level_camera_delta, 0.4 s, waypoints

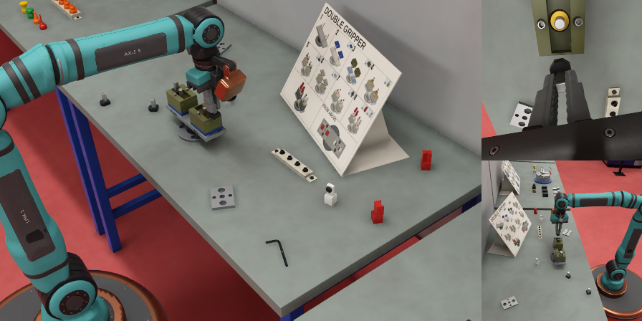R -150 975 1479, 1 100 0, 72 0 70, 10. Base. Camera 1119, -5 62 79, 100 8 0

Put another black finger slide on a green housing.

R485493526501519501490 B500500500
